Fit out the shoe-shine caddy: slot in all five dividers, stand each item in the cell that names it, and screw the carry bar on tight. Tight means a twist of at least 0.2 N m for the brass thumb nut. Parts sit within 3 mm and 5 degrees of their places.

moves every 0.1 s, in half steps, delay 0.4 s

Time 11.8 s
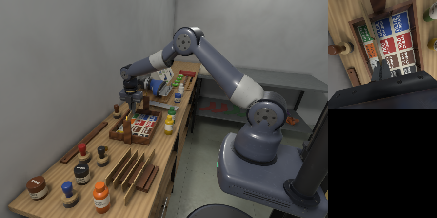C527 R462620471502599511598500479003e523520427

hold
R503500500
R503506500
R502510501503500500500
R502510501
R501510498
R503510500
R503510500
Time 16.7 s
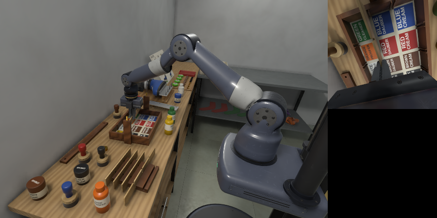C527 R462629471501600506598500479003e521525429

R503484500507498498500
R503494500506498499500
R502498501504500501500
hold
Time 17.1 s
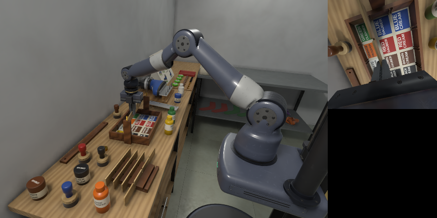C527 R462622472501600506598500479003e523521428

hold
hold
hold
hold
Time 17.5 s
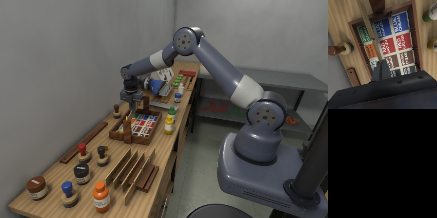C527 R462620472502599510598500479003e524520427

R501502498
R501506498501498498500
R500508500
R500510500
R500510500
R501510498
R501510498
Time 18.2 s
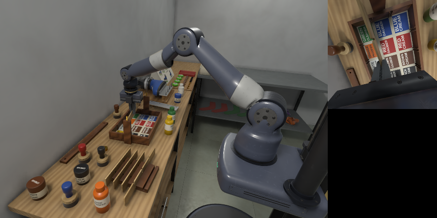C527 R462621472503599511598500480003e523520427

R501510498
R501508498
R501506496
R501506496
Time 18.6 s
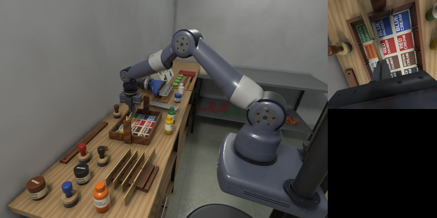C527 R462624471503599511598499480003e522522427

R502508497496500502500
R501512498494500501500
R501512498494500501500
R501512498494498501500
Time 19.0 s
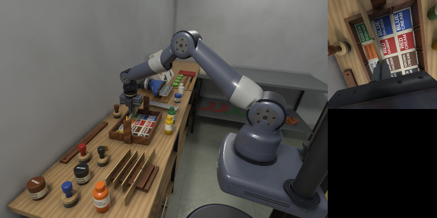C527 R462626471503599511598500480003e522522427

R504512498494498501500
R504512498
R504512498
R502514497
